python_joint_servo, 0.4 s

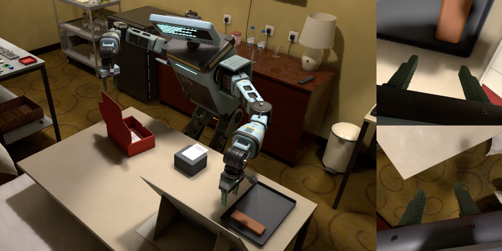R joints 144 62 -112 114 -78 86 -35, 457 -319 182, 1 0 -100, 100 -10 1, 50. L joints 112 67 -89 52 91 -85 -97, 511 653 84, 0 -1 -100, 99 13 0, 70. Torso joints 399. Base. Camera 1335 1267 1109, -57 -60 -56, -74 67 3
right.servo_j([2.518, 1.076, -1.961, 1.988, -1.367, 1.507, -0.610])
right.gripper.move(0.050)
left.servo_j([1.955, 1.169, -1.556, 0.907, 1.594, -1.491, -1.701])
left.gripper.move(0.070)
torso.move(0.399)
base.move(0.000, 0.000, 0.000)

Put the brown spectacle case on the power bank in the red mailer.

right.servo_j([2.519, 1.076, -1.961, 1.989, -1.367, 1.507, -0.609])
left.servo_j([1.955, 1.170, -1.556, 0.908, 1.595, -1.491, -1.701])
base.move(-0.004, 0.036, 0.000)
